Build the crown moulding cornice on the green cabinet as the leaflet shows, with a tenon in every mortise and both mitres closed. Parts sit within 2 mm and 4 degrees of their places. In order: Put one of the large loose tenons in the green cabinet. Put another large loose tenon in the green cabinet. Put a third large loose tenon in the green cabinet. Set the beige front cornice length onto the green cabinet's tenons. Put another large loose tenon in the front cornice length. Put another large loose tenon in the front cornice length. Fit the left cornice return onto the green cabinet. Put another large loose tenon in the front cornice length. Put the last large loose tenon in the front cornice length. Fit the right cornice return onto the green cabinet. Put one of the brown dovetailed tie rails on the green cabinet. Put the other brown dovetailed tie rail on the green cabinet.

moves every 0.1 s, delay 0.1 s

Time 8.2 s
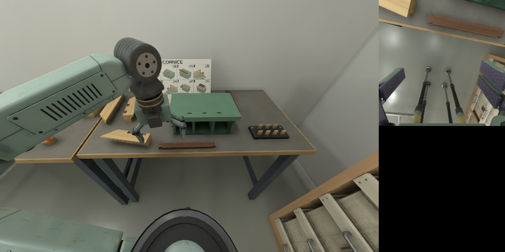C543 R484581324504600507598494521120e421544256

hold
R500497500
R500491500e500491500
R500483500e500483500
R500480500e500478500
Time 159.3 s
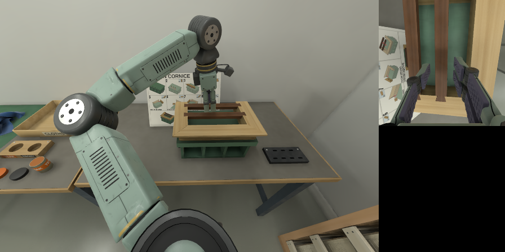C543 R525572364515598514503514401042e446550312

R500469490514498507500
R500477493511499505500
R500489496
R499497499
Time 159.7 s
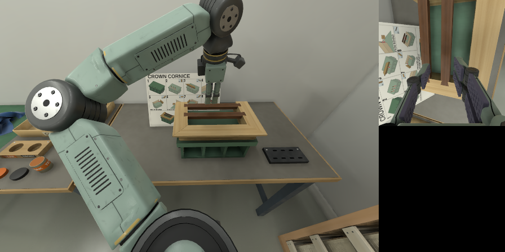C543 R525561360506594532503532405042e446539306

R500500500500500500500
hold
R500500500
hold
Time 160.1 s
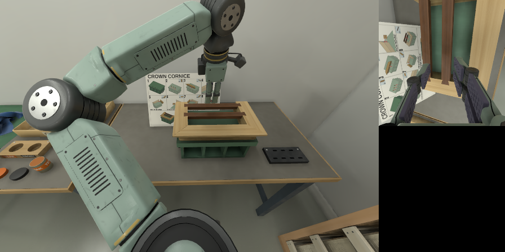C543 R525560360506594533503533406042e446539305

hold
hold
hold
hold
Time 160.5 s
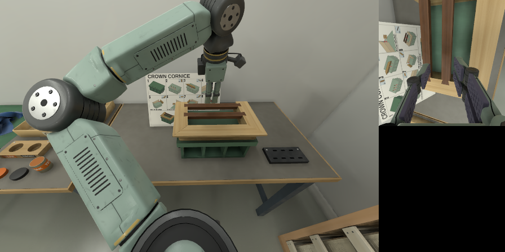C543 R525560360506594533503533405042e446539305

hold
hold
hold
hold
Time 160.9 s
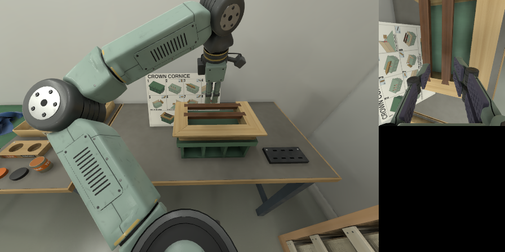C543 R525560360506594533503532405042e446539305

done
